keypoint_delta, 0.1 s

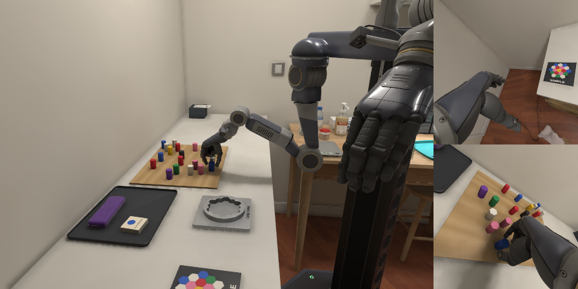R -24 477 1086, 0 100 0, -91 0 42, 19, tips 15 23 125, 16 71 125, 6 44 74, -10 40 66, -21 39 59. L 214 169 373, 0 100 0, 79 0 62, 96, tips 15 12 123, 21 -106 124, 4 -106 125, -13 -107 122, -28 -104 102. Base. Camera 522, 0 34 94, 100 1 0

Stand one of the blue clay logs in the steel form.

R500499500496501502504501498t500504500i499498500m500500500r500500499l501500500 L500500500 B500500500
